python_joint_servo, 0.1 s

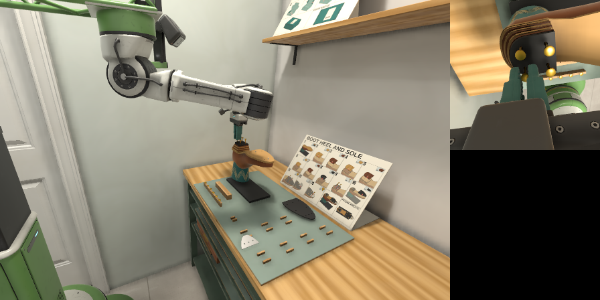R joints 26 78 -91 112 79 -93 86, 798 196 1065, 0 0 -100, 0 -100 0, 10. Torso joints 555. Base. Camera 287 -680 1365, 42 84 -35, 90 -44 2
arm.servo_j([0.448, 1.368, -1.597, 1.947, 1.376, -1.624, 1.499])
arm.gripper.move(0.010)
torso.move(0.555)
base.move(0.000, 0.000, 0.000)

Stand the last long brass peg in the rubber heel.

arm.servo_j([0.449, 1.363, -1.597, 1.940, 1.380, -1.620, 1.492])
arm.gripper.move(0.025)
